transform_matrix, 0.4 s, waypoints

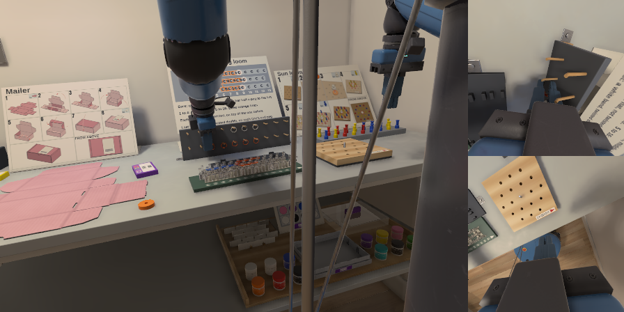R 435 -187 163, 14 0 -99, 0 -100 0, 2. L 604 295 49, 42 7 -90, 86 28 42, 12. Base. Camera -223 172 250, 96 4 -28, 2 -100 -8
right matrix: 0.990 0.003 0.140 0.435 0.004 -1.000 -0.002 -0.187 0.140 0.002 -0.990 0.163; gripper: 0.002
left matrix: -0.279 0.863 0.421 0.604 0.959 0.277 0.066 0.295 -0.060 0.422 -0.904 0.049; gripper: 0.012
base: 0.000 0.000 0.000

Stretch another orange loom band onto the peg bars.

right matrix: 0.990 0.003 0.141 0.435 0.004 -1.000 -0.001 -0.187 0.141 0.002 -0.990 0.163; gripper: 0.006
left matrix: -0.279 0.862 0.423 0.605 0.958 0.278 0.066 0.296 -0.060 0.424 -0.904 0.049; gripper: 0.007
